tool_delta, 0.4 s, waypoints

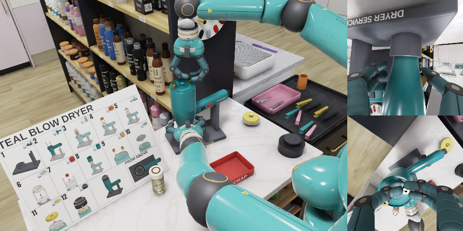R 15 488 832, -2 100 1, 99 2 -16, 5, tips 0 -12 129, 12 6 127, -12 13 131. L -11 650 813, -9 34 94, -100 -1 -9, 74, tips 0 46 145, 12 -45 146, -12 -46 147. Base. Camera 735, -5 60 80, 100 8 0

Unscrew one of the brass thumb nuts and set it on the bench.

R498495501500500389495t500508495i500499500m500491496 L500500500500500500501t500500500i500499500m500500500 B500500500
